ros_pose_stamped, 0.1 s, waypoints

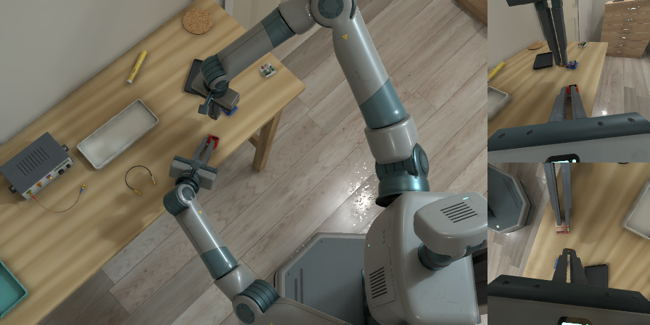R 544 -477 67, 0 -1 -100, 87 -49 1, 8. L 561 -394 24, -26 -83 -50, -95 30 0, 11. Camera 545 231 1614, -6 -34 -94, -100 -2 7
right_pose: {position: {x: 0.5440, y: -0.4772, z: 0.0667}, orientation: {x: 0.863, y: 0.506, z: 0.000, w: 0.003}}
right_gripper: {position: 0.0075}
left_pose: {position: {x: 0.5605, y: -0.3940, z: 0.0240}, orientation: {x: 0.513, y: -0.698, z: 0.296, w: 0.402}}
left_gripper: {position: 0.0111}

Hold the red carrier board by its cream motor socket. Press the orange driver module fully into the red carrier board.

right_pose: {position: {x: 0.5392, y: -0.4246, z: 0.0463}, orientation: {x: 0.806, y: 0.592, z: 0.003, w: 0.000}}
right_gripper: {position: 0.0001}
left_pose: {position: {x: 0.5607, y: -0.3940, z: 0.0234}, orientation: {x: 0.513, y: -0.699, z: 0.297, w: 0.400}}
left_gripper: {position: 0.0002}
